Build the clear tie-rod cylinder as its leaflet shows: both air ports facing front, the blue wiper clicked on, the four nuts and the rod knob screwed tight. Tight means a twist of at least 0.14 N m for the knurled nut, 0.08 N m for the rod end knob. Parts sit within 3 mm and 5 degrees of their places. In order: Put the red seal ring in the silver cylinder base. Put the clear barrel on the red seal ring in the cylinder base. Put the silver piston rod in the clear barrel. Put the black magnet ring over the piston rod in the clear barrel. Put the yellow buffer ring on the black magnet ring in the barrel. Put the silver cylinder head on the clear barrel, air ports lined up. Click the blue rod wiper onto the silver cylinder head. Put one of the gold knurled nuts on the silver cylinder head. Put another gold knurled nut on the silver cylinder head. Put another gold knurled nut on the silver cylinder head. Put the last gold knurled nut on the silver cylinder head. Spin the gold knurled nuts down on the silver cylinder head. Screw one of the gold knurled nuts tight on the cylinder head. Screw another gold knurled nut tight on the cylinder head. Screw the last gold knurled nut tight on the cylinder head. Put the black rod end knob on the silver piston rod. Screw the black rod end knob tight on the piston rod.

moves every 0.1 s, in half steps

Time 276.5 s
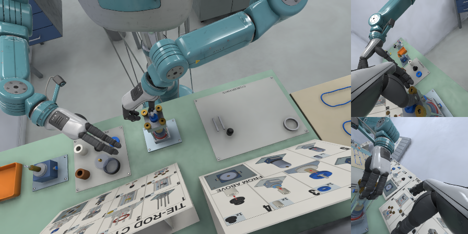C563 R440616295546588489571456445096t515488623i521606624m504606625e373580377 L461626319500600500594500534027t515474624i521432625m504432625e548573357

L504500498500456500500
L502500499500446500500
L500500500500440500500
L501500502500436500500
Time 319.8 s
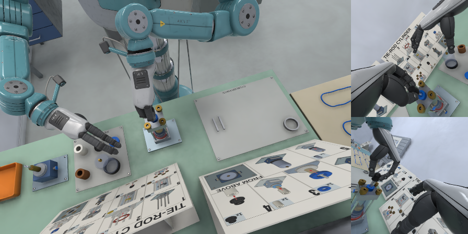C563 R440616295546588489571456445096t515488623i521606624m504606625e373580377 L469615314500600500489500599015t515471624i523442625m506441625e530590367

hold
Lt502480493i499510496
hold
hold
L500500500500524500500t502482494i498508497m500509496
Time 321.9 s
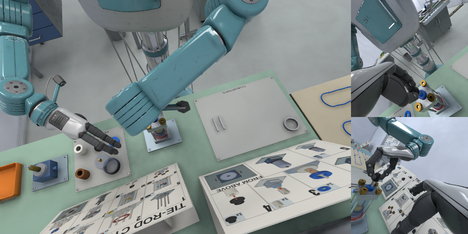C563 R440616295546588489571456445096t515488623i521606624m504606625e373580377 L468615315499600501526501403014t515470624i524442625m507441625e521561341

L500504500499570498500e443454479
L502504499499538498500
L502504499499514498500
hold
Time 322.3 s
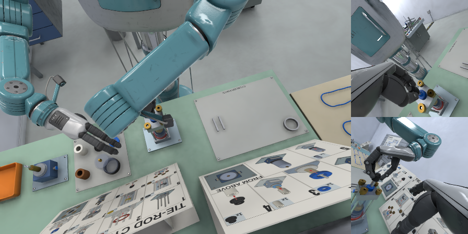C563 R440616295546588489571456445096t515488623i521606624m504606625e373580377 L468615315499600501502501400014t515470624i524442625m507441625e514555338

hold
L500500500500500500500
hold
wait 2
Lt501485496i498507498m499508497
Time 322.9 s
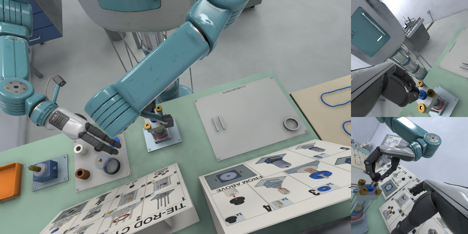C563 R440616295546588489571456445096t515488623i521606624m504606625e373580377 L468615315499600501502501400015t515471624i524441625m506441625e514555338

Lt500497500i500501500m500501500
Lt500501500i500499500m500499500
Lt500501500i500499500m500498500
Lt500502499i500498499m500498499
Li500497500m500498500
Lt500507500i500490500m500491500
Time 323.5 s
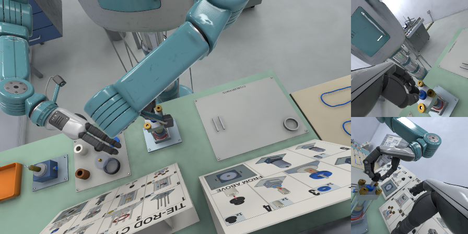C563 R440616295546588489571456445096t515488623i521606624m504606625e373580377 L468615315499600501502501400021t515474624i524438625m507437625e514555338

Lt500505500
Lt500502500i500494500m500494500
Lt500499500
L500500500499490498500
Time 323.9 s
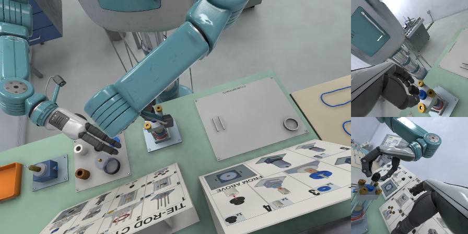C563 R440616295546588489571456445096t515488623i521606624m504606625e373580377 L468615315499600500503500400032t515477624i524430625m507430625e514555338

L500502500495468498500
L501504502491438496500
L501504502488410495500
L500502500486392494500e602518521
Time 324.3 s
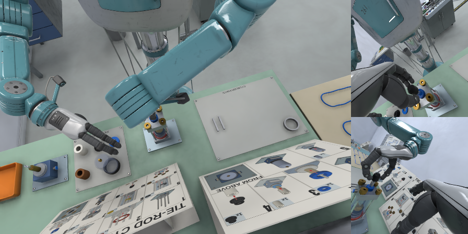C563 R440616295546588489571456445096t515488623i521606624m504606625e373580377 L468616315505600494550492414031t515477624i524430625m507430625e525558340

L498500501487384491500
L496500500490382489500
L495500498492382488500
L494500496496382487500
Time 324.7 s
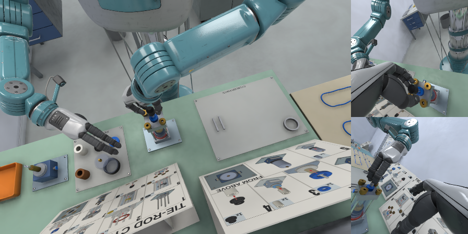C563 R440616295546588489571456445096t515488623i521606624m504606625e373580377 L469616315519598496596481480031t515477624i524430625m507430625e541560345

L496500497499382485500
L497500495502382486500
L498500492504382487500
L498500492508382489500
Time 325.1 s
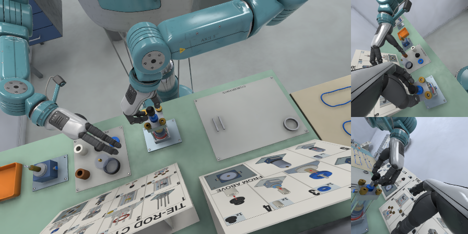C563 R440616295546588489571456445096t515488623i521606624m504606625e373580377 L469616314524595518576470557031t515477624i524430625m507430625e543562346

L501500493509382491500e477512498
L504500496506382495500
L505500497503382496500
L506500499500382500500
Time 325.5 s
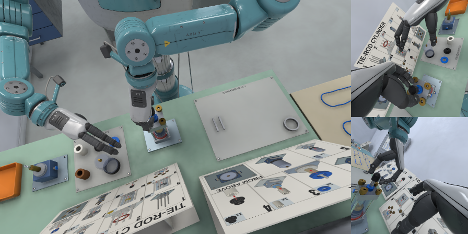C563 R440616295546588489571456445096t515488623i521606624m504606625e373580377 L469615314503594535507465594031t515477624i524430625m507430625e538565347

L504500500500382500500
L505500502500390500500e465524506
L504500504499410498500
L504500503499438498500e479506499
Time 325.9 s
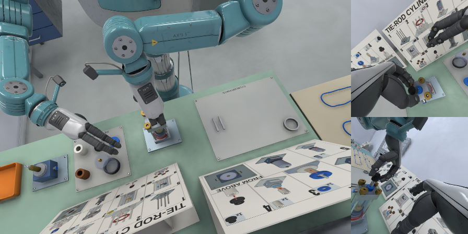C563 R440616295546588489571456445096t515488623i521606624m504606625e373580377 L469615315480594528444466575031t515477624i524430625m507430625e532571348

L501502502500470500500
L500500500500490500500
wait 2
Lt500499500i500502500m500501500
Lt500495500i500505500m500505500
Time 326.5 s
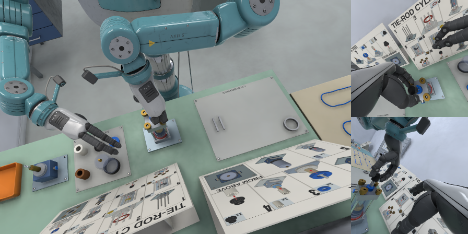C563 R440616295546588489571456445096t515488623i521606624m504606625e373580377 L469615315477594526438466570031t515476624i524431625m507430625e531571348

Li500505500
Li500506500m500505500
Lt500496500i500506500m500505500
Lt500501500i500506500m500505500
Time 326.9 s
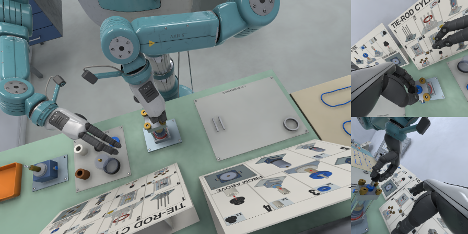C563 R440616295546588489571456445096t515488623i521606624m504606625e373580377 L469615315477594526438466571021t515472624i524437626m507435625e531571348

Li500506500m500499500
Lt500497499i499502499m500502499
Lt501485497i498505498m499506498
Lt502479494i498507496m499510496
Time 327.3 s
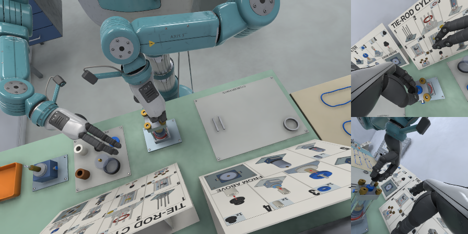C563 R440616295546588489571456445096t515488623i521606624m504606625e373580377 L469615314478594526438466571018t515472624i524440625m506436625e531571348

Li499508497
Li499509497m500510496
Lt501483495
Li498508498
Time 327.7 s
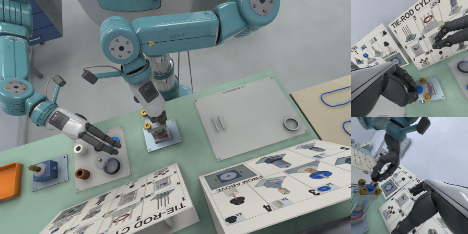C563 R440616295546588489571456445096t515488623i521606624m504606625e373580377 L469615314478594526438466571016t516470624i524441625m506436625e531571348

L500500500500510500500
L497502499500532500500
L497504499502558499500
L496504497503584501500t501481494m500511496e531474491
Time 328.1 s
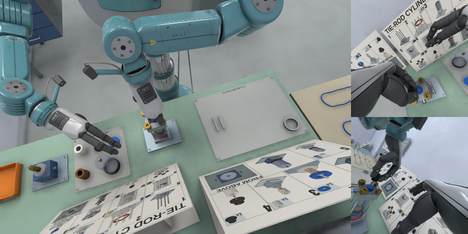C563 R440616295546588489571456445096t515488623i521606624m504606625e373580377 L469616314484594530454466582016t515470624i524441625m506437625e533569347

L495504498501602502500t501478492i498509496m500512495
L496504500501610502500t502476491i498510496m499513495
L495502503503612501500t502475491i498511496
L495502503502612499500
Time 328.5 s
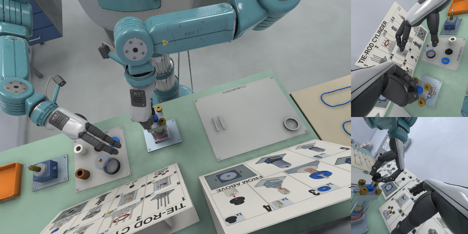C563 R440616295546588489571456445096t515488623i521606624m504606625e373580377 L468616314509594533523466591016t516470624i523442625m506437625e539564346

L495502503500610500500i498510496m500513494
L497502504501610502500
L498504505503612501500e501476488
L500504504502612499500
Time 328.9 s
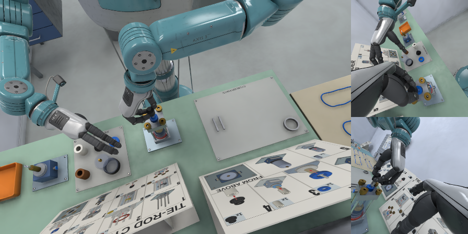C563 R440616295546588489571456445096t515488623i521606624m504606625e373580377 L468616315530594517581466547016t516471624i523442625m506437625e540560344

L500504504502610499500
L500504504502610499500t500474490
L502502504502612499500
L502502504502612499500
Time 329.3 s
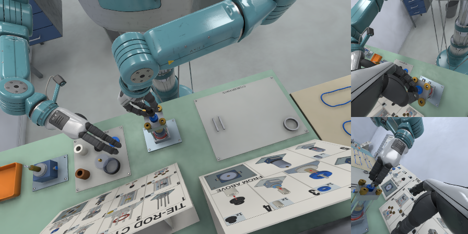C563 R440616295546588489571456445096t515488623i521606624m504606625e373580377 L468616315533594491590466475016t516471624i523442625m506438625e536557342

L504502503500610500500
L503502501500612500500
L503502501499612498500
L504502500499612498500e467482487
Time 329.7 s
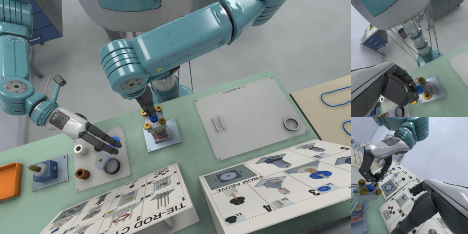C563 R440616295546588489571456445096t515488623i521606624m504606625e373580377 L468616315516594470546466418016t516470624i523442625m506437625e530555340

L504502498499604498500
L501502497500586500500
L499502498499560498500
L497502499499532498500
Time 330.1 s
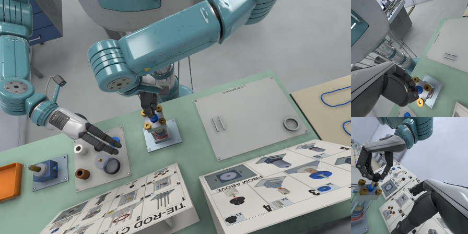C563 R440616295546588489571456445096t515488623i521606624m504606625e373580377 L469616315496594467490466406016t516470624i523442625m506437625e527552338

Lt499475491i499509497
hold
hold
L500500500500500500500
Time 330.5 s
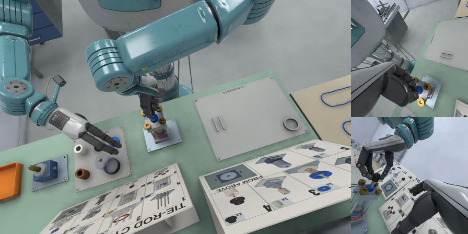C563 R440616295546588489571456445096t515488623i521606624m504606625e373580377 L469616315495594467485467407016t516470624i524442625m506437625e526552338

hold
hold
hold
L500500500500500500500
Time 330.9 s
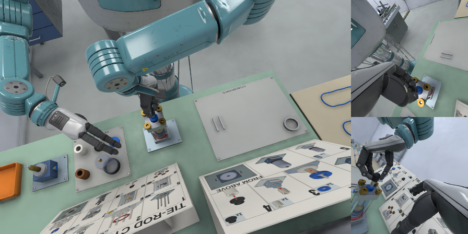C563 R440616295546588489571456445096t515488623i521606624m504606625e373580377 L469616315495594468485467407015t515470624i524442625m506437625e526552338

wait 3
Lt500480493i498507498m499511496
Lt500492498i499502499m500504498
Lt500501500i500499500m500499500
Lt500501500
Lt500502500i500499500m500498500
Lt500502500i500498500m500497500
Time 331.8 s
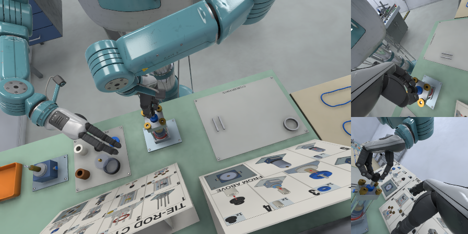C563 R440616295546588489571456445096t515488623i521606624m504606625e373580377 L469616315495595468485467407019t515472624i524441625m506435625e526552338

Lt500504500i500493500m500494500
Lt500505500i500489500
Lt500503500i500492500m500498500
hold
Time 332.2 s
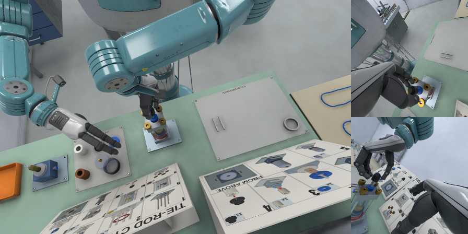C563 R440616295546588489571456445096t515488623i521606624m504606625e373580377 L469616315495594468485467407031t515477624i524431625m506430625e526552338

L500500500500498500500
L496502500498478501500
L492502497497452499500t501499500
L492502497497424499500
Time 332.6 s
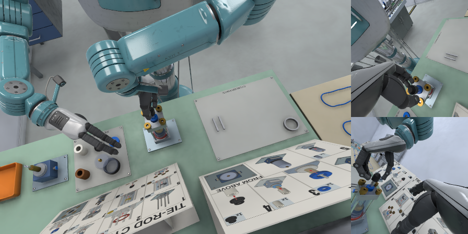C563 R440616295546588489571456445096t515488623i521606624m504606625e373580377 L468616315500594466501466406031t515477624i524430625m506430625e527553338

L493500499498402501500
L495500498500392500500
L494500496500390500500e529508508
L496500496500390500500
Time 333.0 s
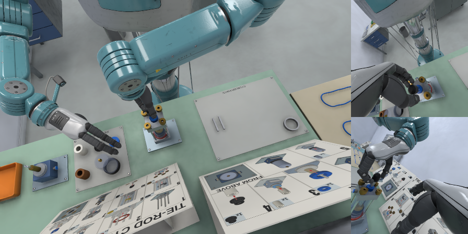C563 R440616295546588489571456445096t515488623i521606624m504606625e373580377 L468616315524594475563465431031t515476624i524430625m506430625e531556340

L496500496500390500500
L497500495500390500500
L499500494498390501500
L500500496499390503500
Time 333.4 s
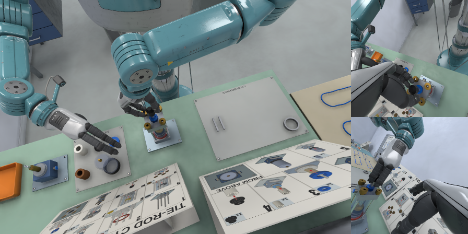C563 R440616295546588489571456445096t515488623i521606624m504606625e373580377 L468616314535594499594465497031t515476624i524430625m506430625e537558342

L502500495501390502500
L501500493500388500500e511508508
L504500494500388500500
L504500496500390500500
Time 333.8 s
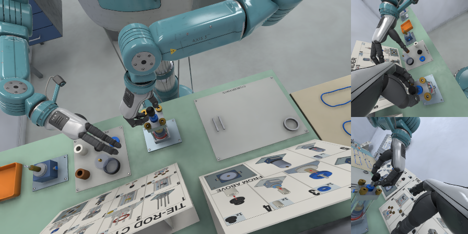C563 R440616295546588489571456445096t515488623i521606624m504606625e373580377 L468616314525594524568465565031t515476624i524430625m506430625e540560345

L507502496500390500500
L505500497500390500500
L506500499500390500500
L506500499499388498500
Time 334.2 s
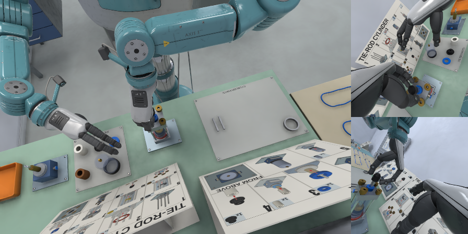C563 R440616295546588489571456445096t515488623i521606624m504606625e373580377 L469616314501594535502465594031t515476624i524430625m506430625e538566347

L507500501499390498500e469522504
L504500503499408498500
L502500504500430500500
L501500502500458500500
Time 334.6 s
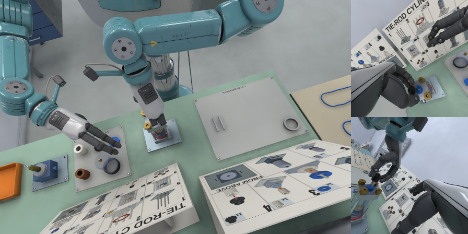C563 R440616295546588489571456445096t515488623i521606624m504606625e373580377 L469616314479594528443466575031t515476624i524430625m506430625e532570348

hold
hold
hold
Lt500496500i499504500m500505500
hold
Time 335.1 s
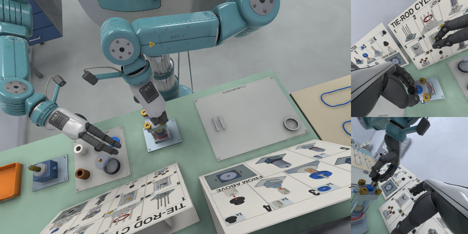C563 R440616295546588489571456445096t515488623i521606624m504606625e373580377 L469616314478594526438466570029t515475624i524431625m506431625e531571348

Lt500496500m500505500
Lt500496500i500504500m500505500
Lt500496500m500505500
Lt500501500i500504500m500499500
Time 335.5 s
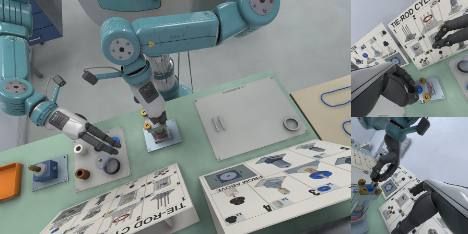C563 R440616295546588489571456445096t515488623i521606624m504606625e373580377 L469616314478594526438466571020t516472625i524436625m506436626e531571348

Li500504501m500499500
Li500504500
Lt500490498i500502499m500505498
Lt501483496i499504498m500508497
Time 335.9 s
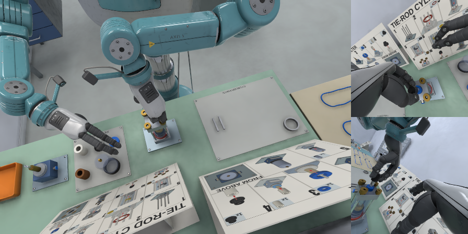C563 R440616295546588489571456445096t515488623i521606624m504606625e373580377 L469616314478594526438466571020t515473624i524439626m506436625e531571348

Lt501486497i499502499m500507498
Lt501486496i499504498m500509497
Lt501485495i499507497m499510496
L500500500500502500500t501483494m499511495
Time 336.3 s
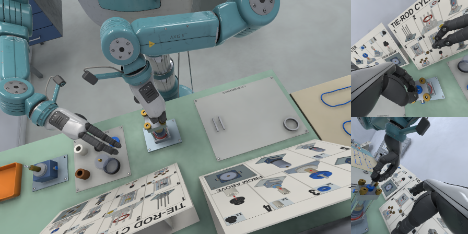C563 R440616295546588489571456445096t515488623i521606624m504606625e373580377 L469616314478594526438466571017t516469624i524439625m506436626e531571348

L499502498500522500500t501482494i499508497m499512495
L496502497500548500500
L496502497500576500500t501482494
L495502498501596502500t501481494i498507498e534472492
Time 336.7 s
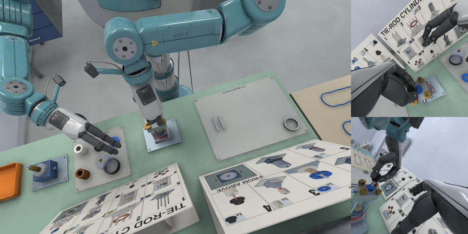C563 R440616295546588489571456445096t515488623i521606624m504606625e373580377 L469616314487594532463466586015t516469624i524440624m506437625e534568347

L495502498501606502500t501478493i498508498m500512495
L493502499501610502500t501476491i498509497m500513494
L494502501500610500500
L494502501500610500500
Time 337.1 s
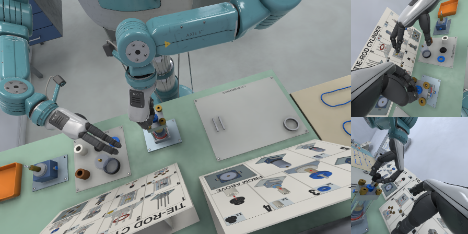C563 R440616295546588489571456445096t515488623i521606624m504606625e373580377 L468616314513594532534466587015t516469624i523440624m506437625e539563346

L495502503501610502500
L495502503501612502500
L497502504500610500500
L496500504502610499500e486478485
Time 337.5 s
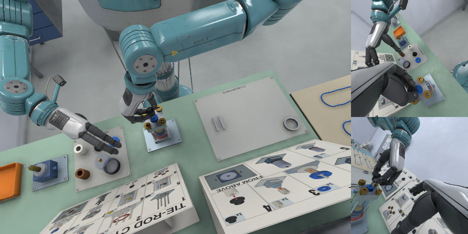C563 R440616295546588489571456445096t515488623i521606624m504606625e373580377 L468616315532594513586466537015t516469624i523440624m506438625e540559344

L497500504502610499500
L499500503502612499500
L500500504500612500500
L500500504501610502500
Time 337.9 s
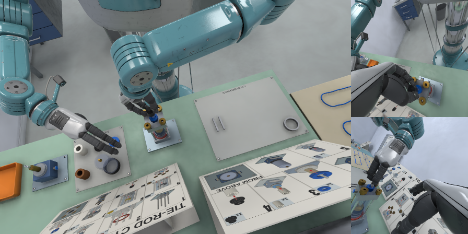C563 R440616295546588489571456445096t515488623i521606624m504606625e373580377 L468616315532594486587465464015t517469624i524440624m506438625e536556341

L501500502502610499500
L501500502502612499500
L501500502500612500500
L503500501500610500500e470484488
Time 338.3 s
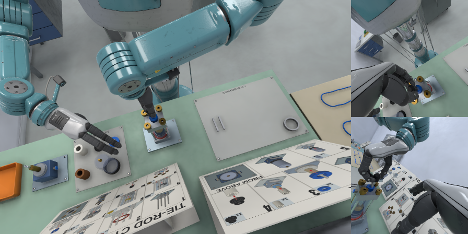C563 R440616295546588489571456445096t515488623i521606624m504606625e373580377 L468616315512594469535466413015t517469624i524440624m506438625e529555339

L503500501499592498500
L500500500499572498500
L498500501499542498500t499476491
hold
